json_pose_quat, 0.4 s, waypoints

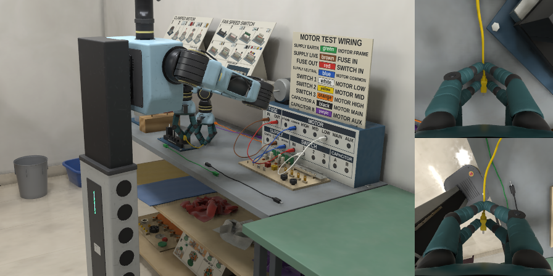R 226 20 937, 0 0 -100, 87 -50 0, 0, tips 18 -4 130, 19 5 130, -19 10 131, -19 -12 131. L 491 228 816, -1 0 -100, -53 85 1, 0, tips 18 6 133, 19 -7 133, -19 -12 131, -19 12 131. Base. Camera -843 -1441 1437, 60 75 -27, 78 -63 1
{"right": {"position": [0.226, 0.020, 0.937], "rotation": [0.001, 0.866, 0.501, 0.000], "gripper": 0.000, "thumb": [0.018, -0.004, 0.130], "index": [0.019, 0.005, 0.130], "middle": [-0.019, 0.010, 0.131], "ring": [-0.019, -0.012, 0.131]}, "left": {"position": [0.491, 0.228, 0.816], "rotation": [0.004, 0.278, -0.961, -0.002], "gripper": 0.000, "thumb": [0.018, 0.006, 0.133], "index": [0.019, -0.007, 0.133], "middle": [-0.019, -0.012, 0.131], "ring": [-0.019, 0.012, 0.131]}, "base": [0.000, 0.000, 0.000]}

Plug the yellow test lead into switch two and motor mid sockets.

{"right": {"thumb": [0.018, 0.019, 0.115], "index": [0.019, -0.029, 0.104], "middle": [-0.019, -0.027, 0.104], "ring": [-0.019, 0.027, 0.104]}, "left": {"position": [0.490, 0.227, 0.815], "rotation": [0.002, 0.279, -0.960, -0.002], "thumb": [0.018, -0.024, 0.112], "index": [0.019, 0.033, 0.101], "middle": [-0.019, 0.025, 0.105], "ring": [-0.019, -0.026, 0.105]}}
